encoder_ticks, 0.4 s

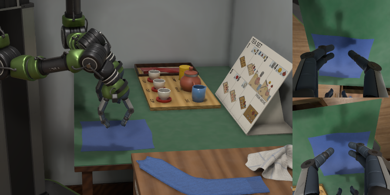R joints -23 9 96 17 -70 154, 528 1 96, -1 -1 -100, -66 -75 1, 36, tips 0 -27 146, 12 26 147, -12 25 147. L joints -29 -14 121 -39 -95 -110, 373 134 96, -1 -1 -100, 66 75 -1, 34, tips 0 26 145, 12 -25 146, -12 -25 146. Torso joints 648. Base. Camera 1587 -1050 763, -62 70 -36, 75 67 2
1787,2151,3145,2242,1253,3796,36,0,-27,146,12,26,147,-12,25,147,1715,1885,3427,1608,962,797,34,0,26,145,12,-25,146,-12,-25,146,648,0,0,2048

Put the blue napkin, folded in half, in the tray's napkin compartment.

1787,2159,3004,2264,1375,3739,36,0,-27,146,12,26,146,-12,26,147,1728,1885,3295,1617,1065,878,34,0,26,145,12,-25,146,-12,-25,146,648,0,0,2048
